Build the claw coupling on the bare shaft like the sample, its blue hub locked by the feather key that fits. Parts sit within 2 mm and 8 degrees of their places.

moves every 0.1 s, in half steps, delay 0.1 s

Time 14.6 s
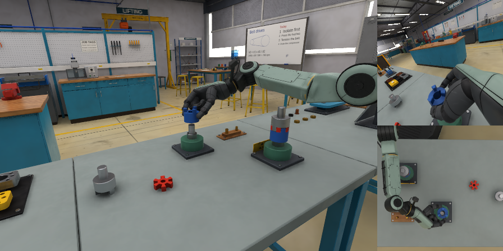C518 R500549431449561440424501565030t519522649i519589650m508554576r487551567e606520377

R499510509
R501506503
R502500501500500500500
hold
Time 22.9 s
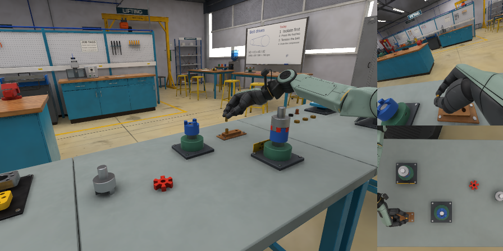C518 R536558459428562469464505593000t519545648i522567650m508552580r487549572e625530371

R423460446m500501497r500501497
R421462445
R423464446
R423466449499500502500m500501499r499502499
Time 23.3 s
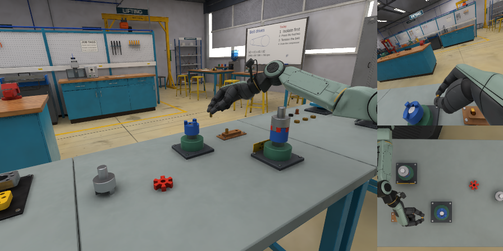C518 R518549447428562469464505593000t519545648i522567650m508553577r487550569e619531366

R430470453
R439476458
R450490467
R464506475
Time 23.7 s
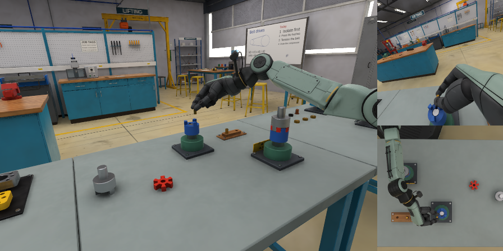C518 R505544438428562469464505593000t519545648i522567650m508554576r486552568e612530363

R480516486
R493518496
R501512498t503511497
hold
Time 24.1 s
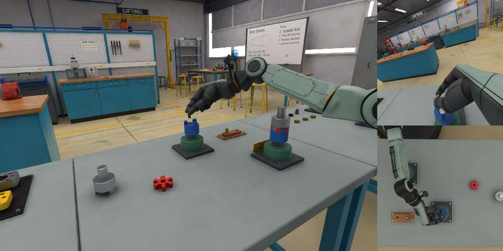C518 R499547434428562468464505593000t519545648i522567650m508554576r486552568e610530362

hold
R500500500
hold
R500504500501502498500
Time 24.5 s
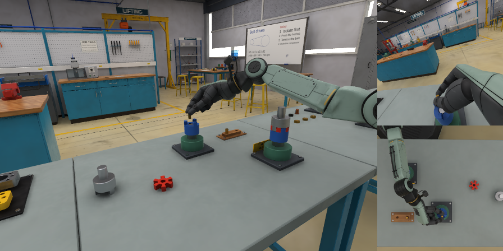C518 R499547434428561469464505593000t520545648i522567650m508554576r486552568e611530362

R500508500
R500510500501502498500
R500510500
R500510500
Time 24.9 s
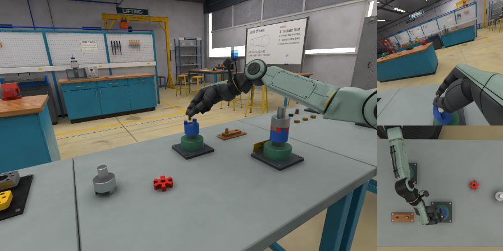C518 R499548434428562470465505594000t520545648i522567650m508554576r486552568e611531361

R500510500
R500510500
R500510500
R500508500
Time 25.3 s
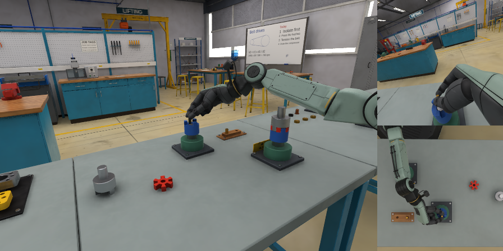C518 R499551434428563470465505594000t520545648i522567650m508554576r486552568e611531361

R500508500
R500508500
R500510500
R500510500
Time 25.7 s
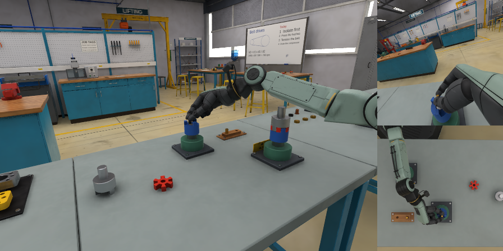C518 R499553434428563470465505594000t520545648i522567650m508554576r486552568e611531361

R500508500
R500504500
hold
hold
Rt501506498i500494498
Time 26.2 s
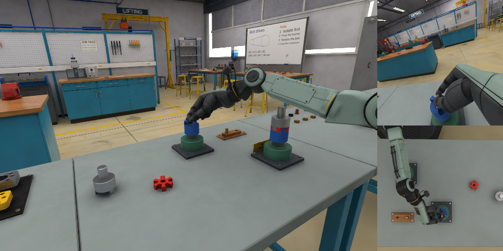C518 R499554434428563470465505594000t520545648i522567650m508554576r486552568e611531361

R500498500t501500500i500499500
Rt500499500i500501500
hold
Rt500499500i500501500
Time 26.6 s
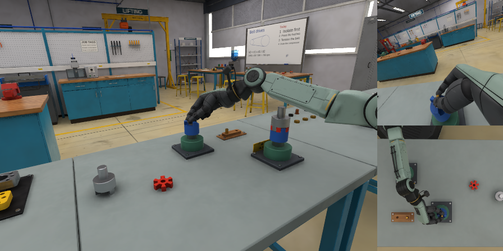C518 R499554434428563470465505594000t520543649i522568651m508554576r486552568e611531361

Ri500501500
Rt500497500i500503500
hold
Rt500499500i499503500m500499503r500499503
